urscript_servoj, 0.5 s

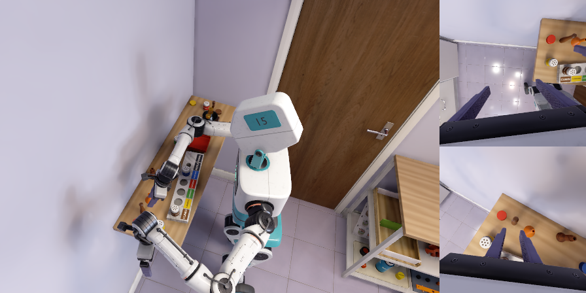R joints 94 0 -85 80 -107 89 71, 521 86 128, 36 5 -93, 15 -99 0, 38. L joints 117 62 -92 92 104 -111 33, 441 370 235, 0 0 -100, 0 -100 0, 128. Torso joints 385. Base. Camera 258 752 1335, -2 -65 -76, -99 -7 9
servoj([1.6486, -0.0085, -1.4760, 1.3895, -1.8663, 1.5573, 1.2357]) # right
rq_move(180) # right
servoj([2.0434, 1.0804, -1.6132, 1.6142, 1.8195, -1.9317, 0.5770]) # left
rq_move(0) # left
set_torso([0.385])
set_base([0.000, 0.000, 0.0000])

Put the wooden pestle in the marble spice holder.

servoj([1.6271, -0.0571, -1.4692, 1.1144, -1.8345, 1.4662, 0.9070]) # right
